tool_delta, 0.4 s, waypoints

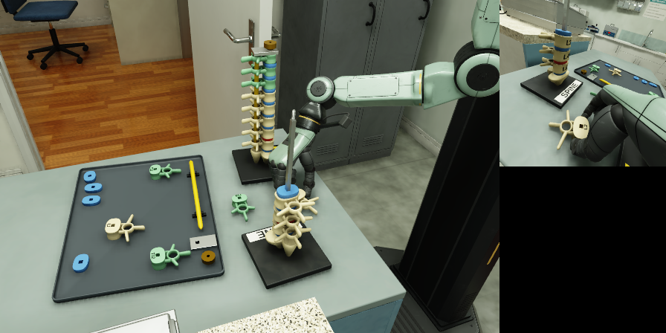R 119 662 759, 16 94 -30, -88 0 -47, 25, tips 20 25 148, 20 87 149, 8 52 85, -13 48 76. Base. Camera 686, 0 60 80, 100 0 0

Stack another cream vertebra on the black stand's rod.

R517502456500500501485t501515498i502486498m500500493r500501495 B500500500
